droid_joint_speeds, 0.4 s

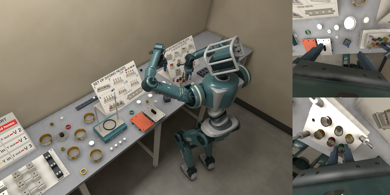R joints 105 17 -102 105 103 -80 20, 385 -9 923, 0 0 -100, 91 -42 0, 20. L joints 145 60 -117 108 -59 103 -135, 373 295 1110, 0 -1 -100, 0 -100 1, 110. Torso joints 330. Base. Camera -699 965 2094, 62 -33 -71, -47 -88 0

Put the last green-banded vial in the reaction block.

[0.00, 0.00, 0.00, 0.00, -0.01, 0.00, 0.00, 0.68, 0.00, 0.00, 0.00, 0.00, 0.00, 0.00, 0.00, 0.00, 0.000, 0.000, 0.000, 0.000]
